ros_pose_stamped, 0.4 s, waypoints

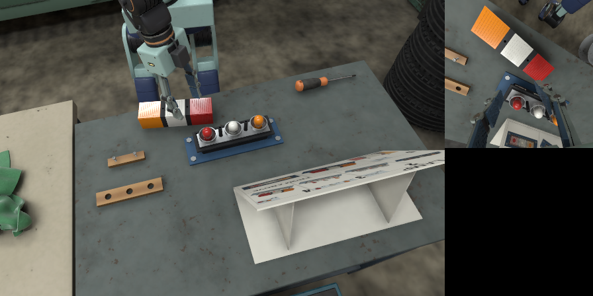R 419 64 134, 14 15 -98, -79 61 -2, 69. Camera 908 128 720, -50 2 -86, 10 99 -4
pose: {position: {x: 0.4190, y: 0.0644, z: 0.1342}, orientation: {x: -0.439, y: 0.893, z: 0.036, w: 0.094}}
gripper: {position: 0.0689}

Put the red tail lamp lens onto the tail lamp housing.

pose: {position: {x: 0.3769, y: 0.0310, z: 0.1226}, orientation: {x: -0.660, y: 0.751, z: 0.009, w: 0.012}}
gripper: {position: 0.0885}
